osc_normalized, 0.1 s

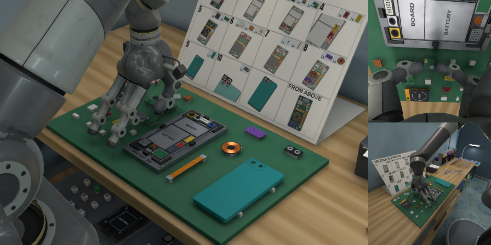R 514 315 29, 0 0 -100, -100 -9 0, 24, tips 0 -24 158, 30 125 157, 0 22 160, -30 125 157. Base. Camera -72 -533 692, 52 65 -55, 77 -63 -2

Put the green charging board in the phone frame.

[-0.003, -0.001, -0.008, 0.000, 0.000, 0.000, 0.69, 0.000, 0.000, 0.000, 0.000, 0.000, 0.000, 0.000, 0.000, 0.000, 0.000, 0.000, 0.000, 0.000, 0.000, 0.000]
